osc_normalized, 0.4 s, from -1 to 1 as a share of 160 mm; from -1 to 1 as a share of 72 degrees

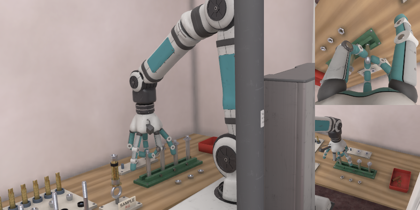R 439 -58 905, 0 0 -100, 100 -7 0, 11, tips 0 -13 132, 91 -29 145, 8 11 132, -8 11 132, -89 -29 145. Camera -417 850 1337, 65 -73 -20, -76 -65 -5

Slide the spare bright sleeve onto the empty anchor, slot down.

[-0.002, -0.001, -0.010, 0.000, 0.000, 0.000, 0.83, 0.000, -0.047, 0.029, 0.006, -0.001, 0.000, 0.024, 0.035, 0.025, -0.022, 0.034, 0.023, 0.000, 0.000, 0.000]
